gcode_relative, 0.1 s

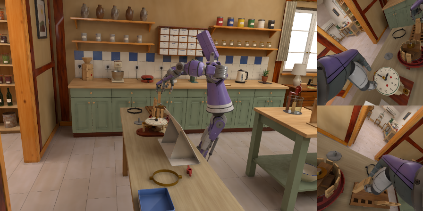R 501 -47 251, 0 0 -100, 99 13 0, 11, tips 15 28 124, 15 64 125, 7 45 63, -10 42 56. L 374 400 374, 0 0 -100, -96 27 0, 21, tips 15 -22 124, 15 -72 125, 6 -43 74, -10 -40 66. Base. Camera 167 2263 779, 14 -95 -27, -99 -16 5

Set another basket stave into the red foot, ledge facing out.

T1 G91 G1 X-4.7 Y5.0 Z4.0 A0.0 B-0.1 C4.1 S0.0
T2 G91 G1 X0.0 Y0.0 Z0.0 A0.0 B0.0 C0.0 S21.5
